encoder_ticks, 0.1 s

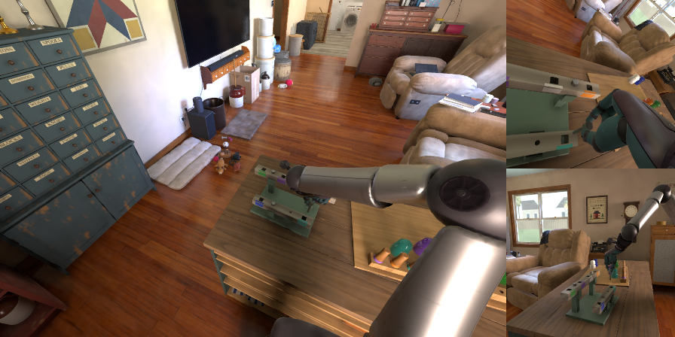R joints 2 37 44 103 -75 62 116, 527 174 181, 0 0 -100, 81 -58 0, 2, tips 15 35 124, 16 60 125, 6 45 63, -10 43 56, -22 42 51. Torso joints 686. Base. Camera 18 188 796, 66 30 -69, 41 -91 0
2068,2470,2552,3223,1196,2756,3371,2,15,35,124,16,60,125,6,45,63,-10,43,56,-22,42,51,686,0,0,2048

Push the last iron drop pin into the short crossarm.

1970,2540,2542,3149,1193,2819,3416,0,16,50,119,18,45,120,6,45,63,-10,43,56,-21,41,51,686,0,0,2048
